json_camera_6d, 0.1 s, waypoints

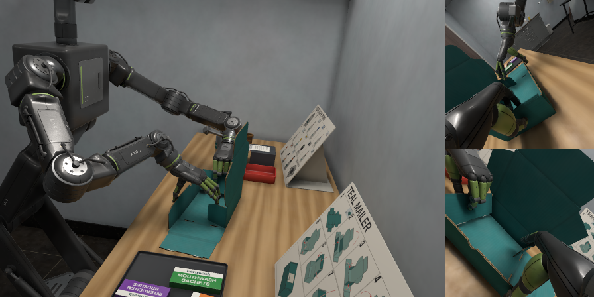R -84 159 1134, 5 94 34, 100 -4 -2, 96, tips 15 -18 120, 21 109 123, 3 113 121, -13 113 118, -28 110 98. L -19 113 1321, -13 99 9, 20 -6 98, 10, tips 15 -30 124, 16 -62 124, 6 -50 73, -10 -42 59, -21 -40 54. Base. Camera 1394, 8 -94 -32
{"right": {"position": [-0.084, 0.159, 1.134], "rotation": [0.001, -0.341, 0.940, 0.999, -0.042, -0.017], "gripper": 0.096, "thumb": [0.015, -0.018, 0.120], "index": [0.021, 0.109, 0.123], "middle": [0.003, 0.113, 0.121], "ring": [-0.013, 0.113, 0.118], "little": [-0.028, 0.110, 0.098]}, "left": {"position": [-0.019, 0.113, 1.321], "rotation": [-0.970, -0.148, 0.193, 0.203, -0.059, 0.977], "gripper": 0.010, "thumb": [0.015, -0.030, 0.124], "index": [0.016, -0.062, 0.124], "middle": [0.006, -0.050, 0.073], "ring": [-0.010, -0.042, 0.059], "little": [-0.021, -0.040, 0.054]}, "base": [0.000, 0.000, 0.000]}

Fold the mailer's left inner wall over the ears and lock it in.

{"right": {"position": [-0.084, 0.162, 1.135], "rotation": [0.004, -0.342, 0.940, 1.000, -0.023, -0.012], "gripper": 0.096, "thumb": [0.015, -0.018, 0.119], "index": [0.021, 0.112, 0.120], "middle": [0.003, 0.113, 0.122], "ring": [-0.013, 0.110, 0.119], "little": [-0.028, 0.111, 0.098]}, "left": {"position": [-0.017, 0.112, 1.320], "rotation": [-0.980, -0.134, 0.148, 0.133, 0.116, 0.984], "gripper": 0.000, "thumb": [0.020, -0.063, 0.110], "index": [0.018, -0.047, 0.118], "middle": [0.006, -0.047, 0.070], "ring": [-0.010, -0.043, 0.058], "little": [-0.021, -0.041, 0.053]}, "base": [0.000, 0.000, 0.000]}
